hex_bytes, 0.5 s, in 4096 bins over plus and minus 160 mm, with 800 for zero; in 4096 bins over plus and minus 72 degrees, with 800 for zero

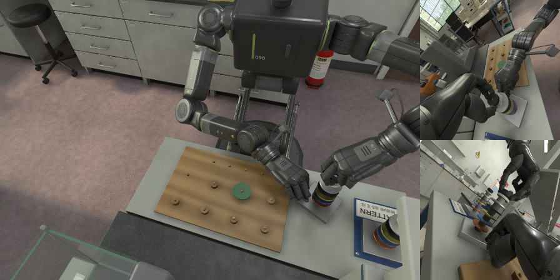R 229 691 327, 38 77 -51, 47 -63 -62, 0, tips 21 44 80, 17 50 125, 6 43 74, -10 40 66, -22 39 60. L 277 562 318, -1 100 -1, 99 1 16, 21, tips 12 -30 123, 24 -69 125, 6 -64 124, -10 -43 56, -22 -42 51. Base. Camera 1513, -4 78 62, 100 5 0

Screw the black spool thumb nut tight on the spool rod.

7FA802800800800800FFF8008008008018137FE8008008008008008008008008007E380D7F48097EF786BCC80692986C8167268357FB78382A800800800800800800800800800
